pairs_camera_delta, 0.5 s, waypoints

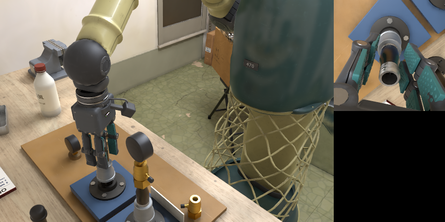R -150 98 698, 0 83 56, -32 54 -78, 39. Base. Camera 620, 0 -83 -56

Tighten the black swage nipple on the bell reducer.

position x=-1 y=+1 z=+1 rotation rx=-0.1 ry=-51.1 rz=-35.1 | base forward=+0 left=+0 turn_left=+0.0
